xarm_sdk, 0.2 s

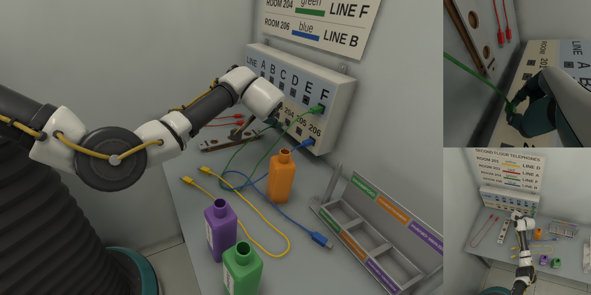R 629 -469 94, 60 -37 -71, 55 83 3, 3, tips 15 34 124, 17 58 125, 6 45 63, -10 42 56, -22 42 51. Base. Camera 54 -666 442, 65 46 -60, 56 -83 -2
arm.set_servo_cartesian([629.3, -469.0, 93.6, 177.5, 44.7, 144.9])
arm.set_gripper_position(24)
arm.move_thumb(15.3, 33.8, 123.6)
arm.move_index(16.9, 58.2, 125.0)
arm.move_middle(6.3, 44.9, 62.8)
arm.move_ring(-10.5, 42.5, 55.9)
arm.move_little(-21.9, 41.5, 51.2)
base.move(0.0, 0.0, 0.0)

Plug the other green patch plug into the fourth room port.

arm.set_servo_cartesian([632.3, -471.1, 94.5, 174.8, 45.1, 144.4])
arm.set_gripper_position(0)
arm.move_thumb(20.3, 62.0, 111.5)
arm.move_index(21.1, 30.3, 111.0)
arm.move_middle(6.3, 45.0, 62.6)
arm.move_ring(-10.7, 42.8, 55.5)
arm.move_little(-21.4, 41.5, 51.2)
